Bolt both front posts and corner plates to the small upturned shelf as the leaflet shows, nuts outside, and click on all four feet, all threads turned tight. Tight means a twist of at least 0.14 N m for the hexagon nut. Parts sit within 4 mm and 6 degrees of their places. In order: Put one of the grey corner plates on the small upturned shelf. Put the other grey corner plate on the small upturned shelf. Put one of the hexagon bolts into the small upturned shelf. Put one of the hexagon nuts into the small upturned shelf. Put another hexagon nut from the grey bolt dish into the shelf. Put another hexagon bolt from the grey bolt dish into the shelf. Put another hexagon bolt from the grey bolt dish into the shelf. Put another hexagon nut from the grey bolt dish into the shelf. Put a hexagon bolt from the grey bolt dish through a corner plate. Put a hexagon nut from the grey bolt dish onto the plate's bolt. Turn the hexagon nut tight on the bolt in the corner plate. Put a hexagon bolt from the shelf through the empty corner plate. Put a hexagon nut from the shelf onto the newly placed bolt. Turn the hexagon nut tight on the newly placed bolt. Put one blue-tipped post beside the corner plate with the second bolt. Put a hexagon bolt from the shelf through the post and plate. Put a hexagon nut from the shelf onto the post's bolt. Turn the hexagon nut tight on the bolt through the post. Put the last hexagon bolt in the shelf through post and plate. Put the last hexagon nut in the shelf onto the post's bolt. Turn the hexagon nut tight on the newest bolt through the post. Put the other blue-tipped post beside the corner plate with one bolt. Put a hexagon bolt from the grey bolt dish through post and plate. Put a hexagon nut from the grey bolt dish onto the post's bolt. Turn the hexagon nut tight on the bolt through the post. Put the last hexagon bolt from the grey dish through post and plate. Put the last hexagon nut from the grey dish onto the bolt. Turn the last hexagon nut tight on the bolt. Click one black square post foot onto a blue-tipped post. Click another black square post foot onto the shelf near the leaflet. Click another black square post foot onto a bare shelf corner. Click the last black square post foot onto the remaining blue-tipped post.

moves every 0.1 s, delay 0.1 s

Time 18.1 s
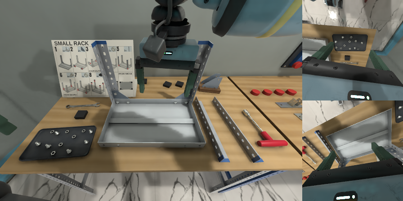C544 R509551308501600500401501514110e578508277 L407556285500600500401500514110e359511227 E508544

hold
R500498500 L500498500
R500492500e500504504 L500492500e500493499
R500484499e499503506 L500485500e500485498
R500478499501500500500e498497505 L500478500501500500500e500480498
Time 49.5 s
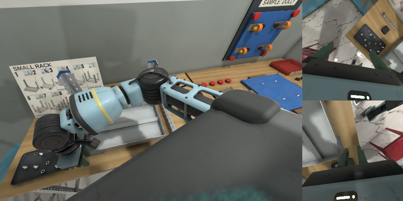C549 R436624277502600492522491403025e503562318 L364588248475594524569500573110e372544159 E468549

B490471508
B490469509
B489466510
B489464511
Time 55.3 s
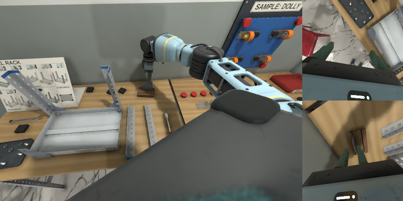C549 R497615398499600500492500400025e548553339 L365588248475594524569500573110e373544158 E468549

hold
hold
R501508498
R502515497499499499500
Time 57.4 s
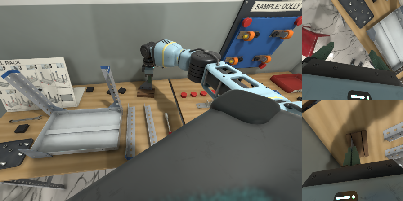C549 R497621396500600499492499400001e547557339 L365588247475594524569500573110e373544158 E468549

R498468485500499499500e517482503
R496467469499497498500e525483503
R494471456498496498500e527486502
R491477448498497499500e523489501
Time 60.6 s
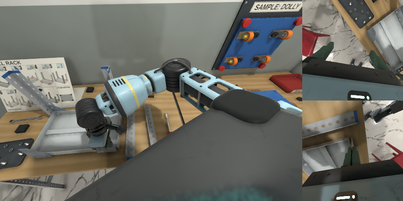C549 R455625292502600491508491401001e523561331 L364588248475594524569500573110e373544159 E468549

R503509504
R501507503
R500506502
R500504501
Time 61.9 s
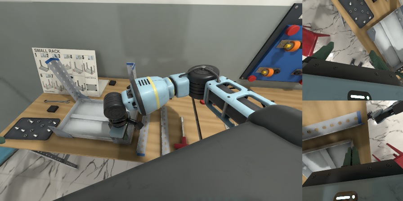C549 R474628304500600490482490402001e550563321 L374588283482594529586500552110e358544195 E483549

E639500
E621500
E592500
E555500
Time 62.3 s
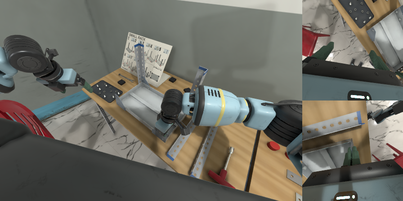C549 R520628306494600492430490429001e593563278 L426588344502594534600500495110e363544280 E517549

hold
hold
hold
hold
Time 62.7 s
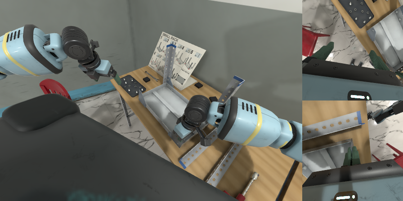C549 R534628300493600493418490443001e600563259 L448588356508594533597500476110e375544305 E528549

hold
hold
R500502500 L505516517498503502460
R500501500499500499524 L510532534496505504460
L512541541497505503460
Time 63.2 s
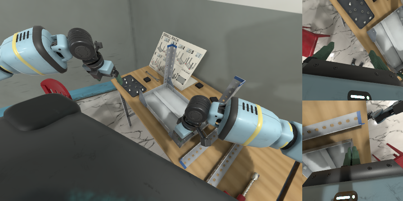C549 R534628300493600493418491444001e600563259 L450593361507595531596501474101e377544307 E528549

R501498500 L509542541501504501460
R501485500500500500500 L507543540506504498460
R502472501501499500500 L507543539509504497460
R507467500502493499500 L509543539511503495471
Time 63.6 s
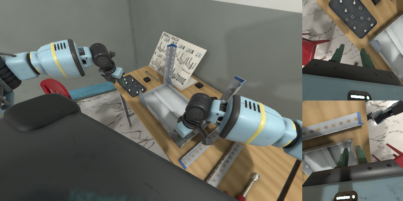C549 R534624300493600493418491444025e600562259 L454611378509594533595503468043e385548316 E528549

R514467496503485498500 L511542539513503494500
R527467488504477497500e523474485 L512537534514503493500
R538467480505472497500e532473475 L513530528515502493500
R546470475505471496500e537476465 L515525523515501493500e511513507
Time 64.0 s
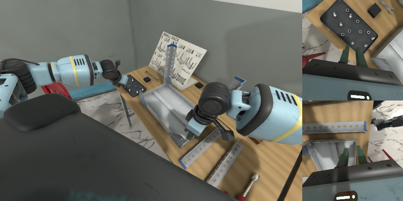C549 R543610297498600498435497424025e606552256 L458627393518585549593501464021e391555320 E528549

R549474473504473495500 L515521518513502494500
R550477473503476495500 L511511511508501495500
R550479473503477495500 L504505504503500498500
R551481472502478495500
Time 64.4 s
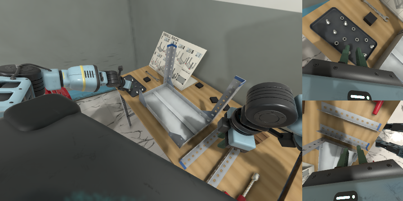C549 R564599285505600505469506405025e622543238 L463634400525576561593500463021e395560322 E528549

R552483472502479495500
R553485473501479495500e520492440
R553486474501479494500e515493438
R553488474501478493500
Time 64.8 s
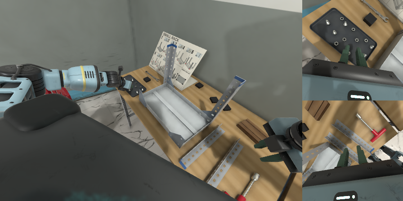C549 R586591274510599511501511401025e632540214 L463634400525575561593500462021e395560322 E528549

R554489474501478493500
R554492475500478493500
R553493477500477492500
R551497480500476491500
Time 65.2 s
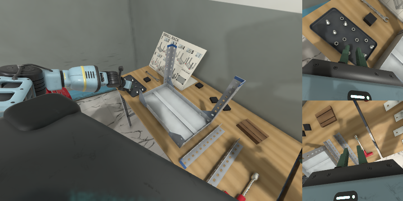C549 R610587263515597517534511406025e635541187 L463635400525575561593500462021e396560322 E528549

R548500484500475491500
R544503489499475490500
R538506493499476490500
R522505497499485493500
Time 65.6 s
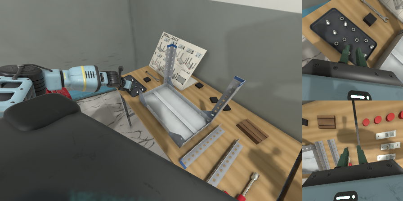C549 R630587257522595523566503425025e632544169 L463634400525575561593500462021e396560322 E528549

R508502499
R500500501500499499500
hold
L499500500
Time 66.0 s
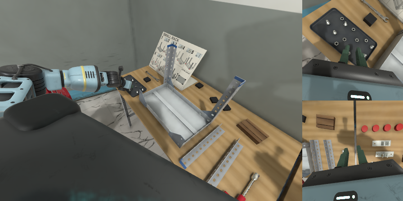C549 R633588256524594525572500431025e631544166 L463634400525575561593500463021e396560322 E528549

L496499500
L493498500
L494499500
hold
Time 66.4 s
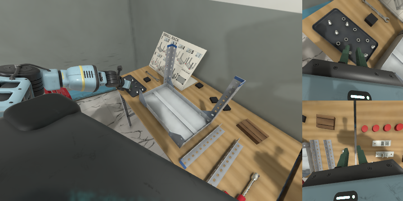C549 R633588256524594525572500431025e631544166 L461634400524575561593500463021e395560322 E528549

hold
hold
L501508500
L501516500
R500500500 L501518500
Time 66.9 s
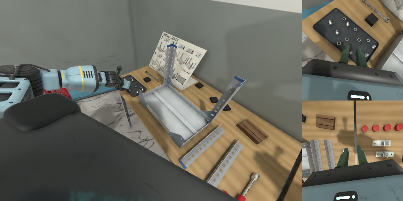C549 R633588256524594525572500431025e631544166 L461635400525575561593500463021e395560322 E528549

L500513500
L500507500
hold
hold
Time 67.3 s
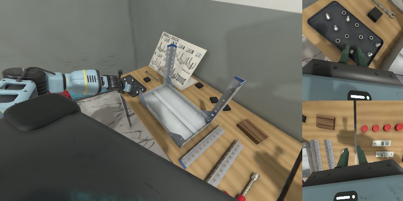C549 R633588256524594525572500431025e631544166 L461641400524575561593500462021e397563322 E528549

L500500499500500500479
hold
hold
hold
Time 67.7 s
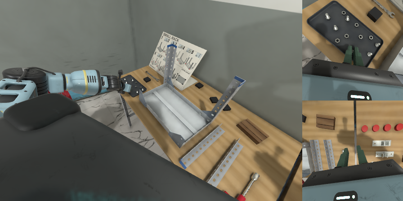C549 R633588256524594525572500431025e631544166 L461641400525575561593500462007e397563322 E528549

hold
hold
L501487498499499500500
L502474493497498501500
L505464483495497502500
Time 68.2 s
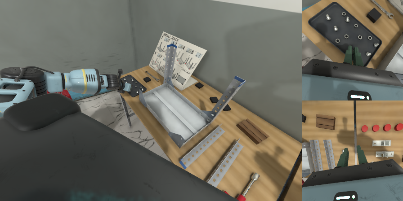C549 R633588256524594525572500431025e631544166 L461637399524576561593500464006e396562322 E528549

L508463472493496502500
L514463462491502502500
L519467456491510502500
L524472453492518501500
